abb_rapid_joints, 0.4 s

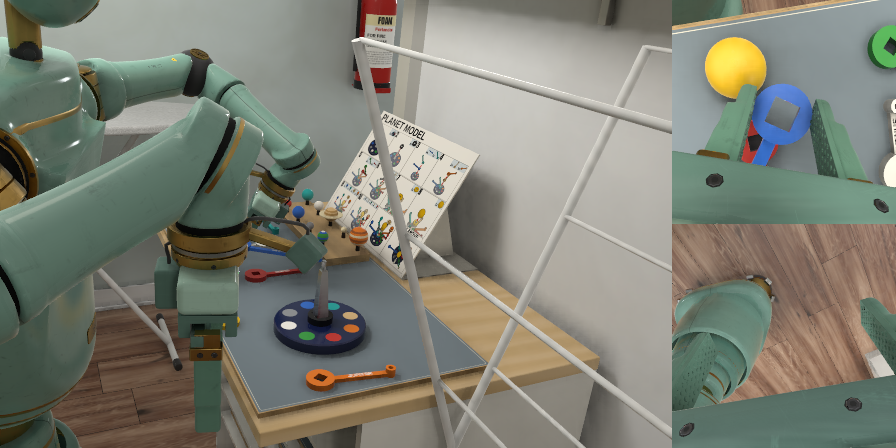R joints 139 88 -109 134 150 -128 93, 338 -367 245, 0 0 -100, 0 -100 0, 110. L joints 110 58 -121 106 141 -109 70, 375 334 81, -50 7 -86, 14 99 0, 42. Torso joints 252. Base. Camera 353 -890 601, 16 92 -36, 99 -15 7
T_ROB_R: MoveAbsJ [138.9,88.4,-108.9,134.3,149.5,-128.1,93.0], vmax, fine, tool0;
T_ROB_R: g_MoveTo 110.0;
T_ROB_L: MoveAbsJ [109.5,57.8,-121.0,105.7,141.4,-109.1,70.3], vmax, fine, tool0;
T_ROB_L: g_MoveTo 41.9;
Set_torso [252.0];
Set_base [0.0,0.0,0.0];

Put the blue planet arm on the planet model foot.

T_ROB_R: MoveAbsJ [138.9,88.4,-108.9,134.3,149.6,-128.2,93.0], vmax, fine, tool0;
T_ROB_L: MoveAbsJ [109.6,46.4,-117.5,110.8,136.1,-119.6,54.1], vmax, fine, tool0;
T_ROB_L: g_MoveTo 32.0;
Set_base [0.0,-0.1,0.0];
